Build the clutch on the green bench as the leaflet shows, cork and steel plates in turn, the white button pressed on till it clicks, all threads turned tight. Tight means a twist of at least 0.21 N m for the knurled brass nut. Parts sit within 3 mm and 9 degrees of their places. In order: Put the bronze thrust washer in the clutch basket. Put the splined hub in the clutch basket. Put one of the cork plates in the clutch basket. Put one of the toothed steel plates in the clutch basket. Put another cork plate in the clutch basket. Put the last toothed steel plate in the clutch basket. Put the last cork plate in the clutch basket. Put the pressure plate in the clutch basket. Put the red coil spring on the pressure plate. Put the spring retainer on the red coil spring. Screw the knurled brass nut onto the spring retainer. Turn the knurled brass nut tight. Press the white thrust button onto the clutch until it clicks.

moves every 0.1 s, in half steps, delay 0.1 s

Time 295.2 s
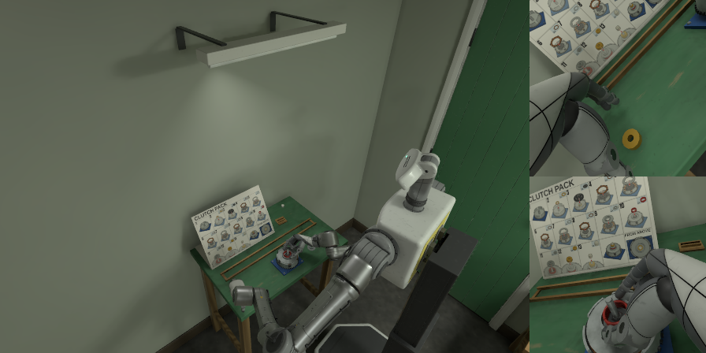C537 R525821514432563462452500588026t514521635i516579636m507547580r489544571e659800513 L466831457498600505535505406104t509510633i526389635m507388636r489457571e511746359

Rt501505500i500494500
Rt501506500i500497500
Rt500504499i500496499
Rt500506498i501493498m500500497r500500498
Rt500506498r500500497
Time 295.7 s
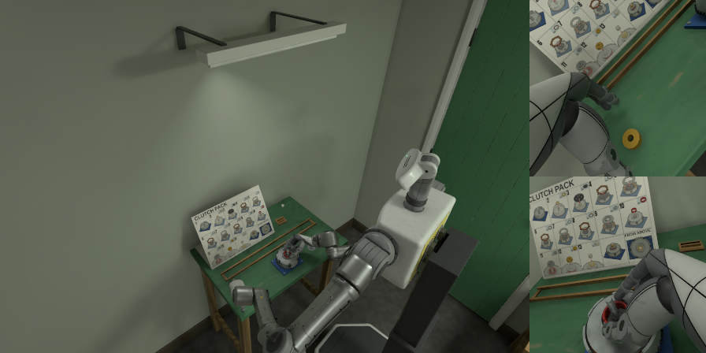C537 R525821514432563462452500588021t514524635i516576636m507547580r489544571e659799513 L466831457498600505535505406104t509510633i526389635m507388636r489457571e511746359

Rt500504499i501494499m500500496r500500497
Ri500495499m500500497r500500497
Rm500500497r500501498
Rr500501498
hold
R503500498
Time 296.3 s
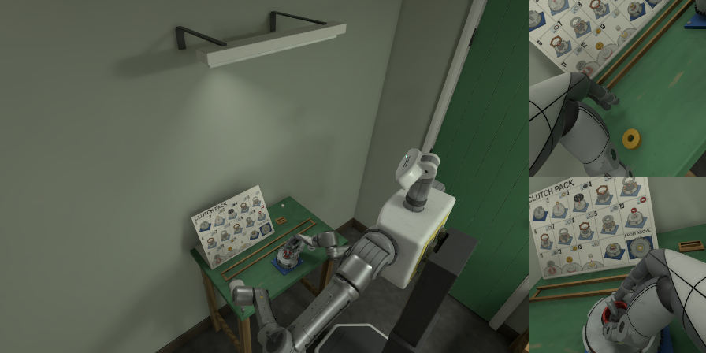C537 R525821514432563463452500588021t514524634i516575635m507547574r489545565e659800513 L466831457498600505535505406104t509510633i526389635m507388636r489457571e511746359

Ri500496499
Rt500501500i500499500
R504498500t500499500i501500500
Ri500501500
Rt500498500
Ri500501500
Rt499496500i500503500
Rt499494500i500506500m500500502r500500502
Rt499494500i500504500m500500504r500499504
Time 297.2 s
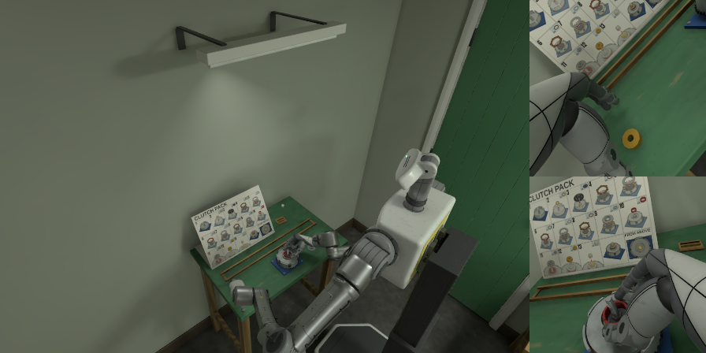C537 R525821513432563462452500588025t514522634i516578636m507547574r489545565e660800513 L466831457498600505535505406104t509510633i526389635m507388636r489457571e511746359

Rt500498500i500502500m500500505r500499504
R504496500t500501500r500499503
R512490504r500500502
R522482510m500500501e514496522
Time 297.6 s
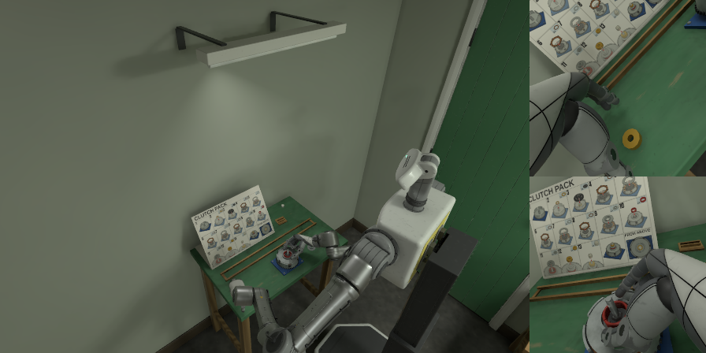C537 R525821513432563463452500588031t513517634i516582636m507547579r489543570e660800513 L466831457498600505535505406104t509510633i526389635m507388636r489457571e511746359

R534470517t500501500
R539464521
R535468519
R526478512
